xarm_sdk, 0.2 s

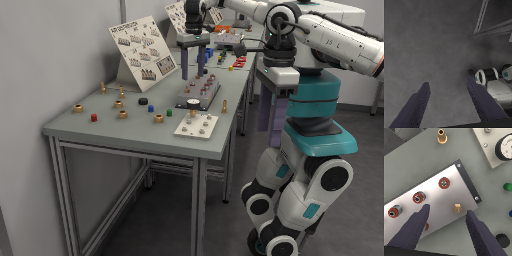R 377 -237 976, 0 -1 -100, 87 48 -1, 68. L 300 400 1028, 0 0 -100, 0 -100 0, 68. Base. Camera 595 1098 1390, -15 -89 -43, -99 15 2
right.set_servo_cartesian([377.0, -236.9, 976.4, -179.6, 0.2, 119.0])
right.set_gripper_position(453)
left.set_servo_cartesian([299.6, 400.4, 1028.3, 179.9, -0.2, 0.0])
left.set_gripper_position(450)
base.move(0.0, 0.0, 0.0)

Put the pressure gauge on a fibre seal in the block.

right.set_servo_cartesian([384.9, -187.9, 976.0, -179.9, -0.3, 125.0])
left.set_servo_cartesian([299.4, 400.3, 1028.3, 179.9, -0.2, 0.0])
